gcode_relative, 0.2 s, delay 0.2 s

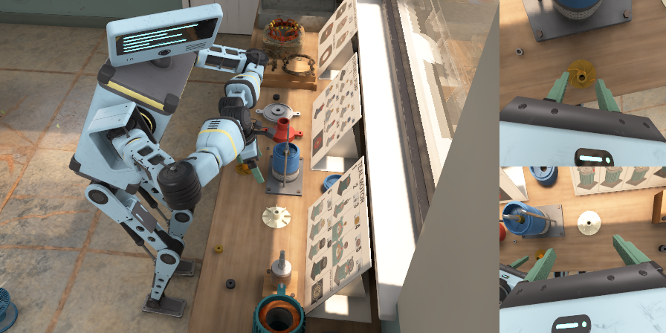R 444 -183 226, 33 7 -94, 18 -98 -2, 107. L 364 37 67, 22 -9 -97, -39 -92 0, 50. Base. Camera 581 -1389 1360, -10 72 -68, 99 13 0

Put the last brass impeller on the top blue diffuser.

T2 G91 G1 X-0.3 Y0.0 Z-15.4
